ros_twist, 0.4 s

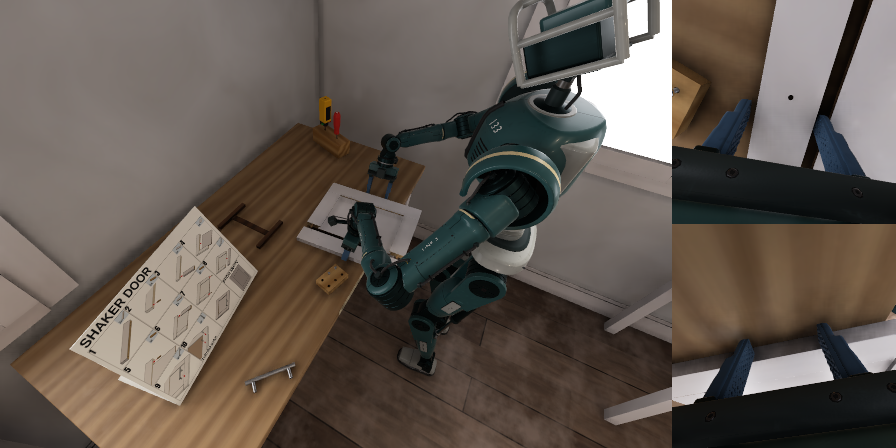R 431 -99 818, -4 42 -91, -100 -9 0, 67. L 401 212 820, 17 1 -98, 10 -100 0, 67. Base. Camera 137 825 1719, 30 -58 -75, -88 -48 2

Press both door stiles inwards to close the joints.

right_twist: {linear: {x: 0.000, y: 0.000, z: 0.000}, angular: {x: 0.00, y: 0.00, z: 0.00}}
right_gripper: {position: 0.067}
left_twist: {linear: {x: -0.001, y: 0.003, z: 0.059}, angular: {x: 0.00, y: 0.00, z: 0.04}}
left_gripper: {position: 0.067}
cmd_vel: {linear: {x: 0.000, y: 0.000}, angular: {z: 0.000}}
